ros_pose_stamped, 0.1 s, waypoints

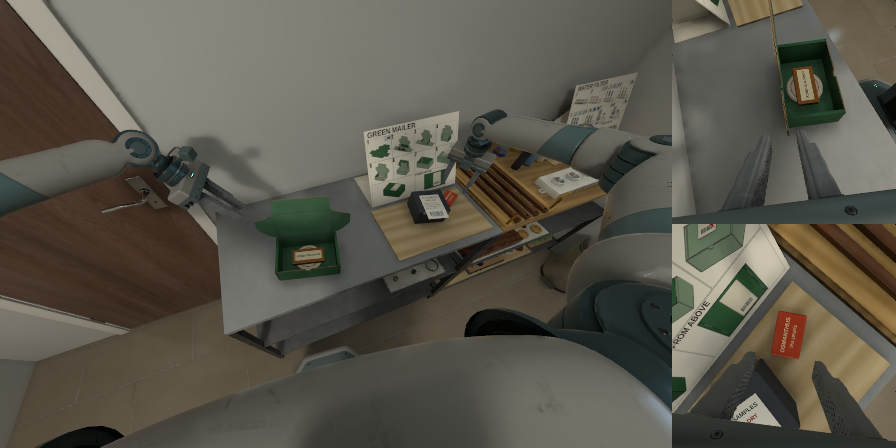R 618 -618 119, 7 -10 -99, -80 -60 0, 72. L 597 156 222, -9 -52 -85, -99 13 3, 32. Base. Head -14 54. Camera 127 -19 735, 56 -14 -81, -25 -97 0
right_pose: {position: {x: 0.6179, y: -0.6178, z: 0.1194}, orientation: {x: 0.893, y: -0.447, z: 0.054, w: 0.028}}
right_gripper: {position: 0.0720}
left_pose: {position: {x: 0.5967, y: 0.1556, z: 0.2223}, orientation: {x: 0.638, y: -0.719, z: 0.172, w: 0.215}}
left_gripper: {position: 0.0318}
base: {forward: 0.0000, left: 0.0000, turn_left: 0.000}
head: {pan: -0.251, tilt: 0.949}

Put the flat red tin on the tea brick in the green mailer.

right_pose: {position: {x: 0.6320, y: -0.6468, z: 0.1185}, orientation: {x: 0.883, y: -0.465, z: 0.060, w: 0.032}}
left_pose: {position: {x: 0.5965, y: 0.1564, z: 0.2223}, orientation: {x: 0.642, y: -0.717, z: 0.168, w: 0.213}}
base: {forward: -0.0001, left: -0.0002, turn_left: -0.001}
head: {pan: -0.265, tilt: 0.942}
